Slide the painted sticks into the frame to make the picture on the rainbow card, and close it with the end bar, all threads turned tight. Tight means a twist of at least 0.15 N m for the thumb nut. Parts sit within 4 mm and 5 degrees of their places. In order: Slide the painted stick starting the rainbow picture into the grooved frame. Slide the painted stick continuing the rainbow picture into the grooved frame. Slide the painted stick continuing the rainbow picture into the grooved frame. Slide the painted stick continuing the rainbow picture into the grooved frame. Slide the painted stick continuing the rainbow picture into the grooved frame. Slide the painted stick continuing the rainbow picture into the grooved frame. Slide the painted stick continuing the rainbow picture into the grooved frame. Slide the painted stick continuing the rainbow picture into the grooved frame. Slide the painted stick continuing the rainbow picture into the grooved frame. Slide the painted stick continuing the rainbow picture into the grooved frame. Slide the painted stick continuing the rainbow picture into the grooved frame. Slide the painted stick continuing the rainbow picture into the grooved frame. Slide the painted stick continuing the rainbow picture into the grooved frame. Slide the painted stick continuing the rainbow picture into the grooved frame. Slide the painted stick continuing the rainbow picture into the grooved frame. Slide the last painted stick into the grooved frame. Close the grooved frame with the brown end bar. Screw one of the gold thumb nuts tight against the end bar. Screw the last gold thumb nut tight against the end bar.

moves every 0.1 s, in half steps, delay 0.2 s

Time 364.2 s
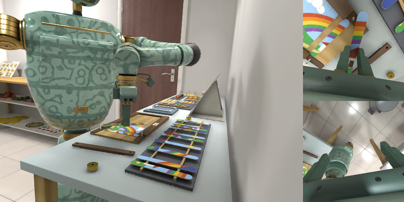C509 R392487311500600501412500452110e337455352 L478550394501600499515499401017e535485439

L468544515500548500500
L484546508500518500500
L495538503
L500526502
hold
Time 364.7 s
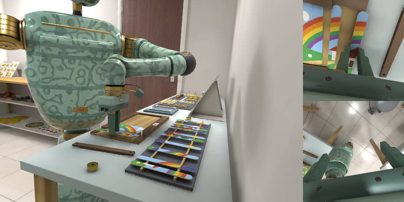C509 R392487311500600501412500452110e337455352 L468560399501600499463500407017e531495435

hold
L500498500
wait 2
L500498500500500500510
L500498500500500500504
L500500502
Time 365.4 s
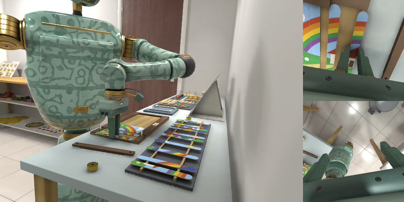C509 R392487311500600501412500452110e337455352 L468562399500600499463499407017e530498435

L502500509
L506498520
L511498531
L515500541
L515500541
